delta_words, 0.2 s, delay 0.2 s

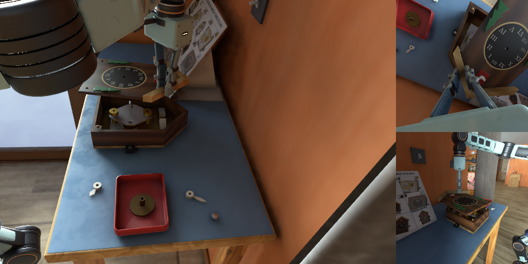R -35 380 597, 0 100 -1, -77 0 64, 16. Camera 540, 9 66 75, 99 -13 0

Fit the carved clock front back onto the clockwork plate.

R right 30 down 20 near 31 ccw 8 close 16
